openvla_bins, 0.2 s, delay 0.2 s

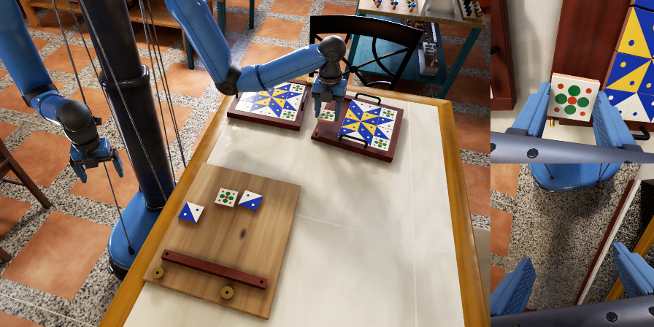R -422 32 1006, 0 67 74, 98 -15 14, 94. L 265 -159 1097, 12 69 72, 92 21 -35, 51. Base. Camera 1793, 1 -67 -74

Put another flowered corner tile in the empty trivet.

128 128 128 128 128 128 255 144 107 152 128 121 137 122 128 128 128
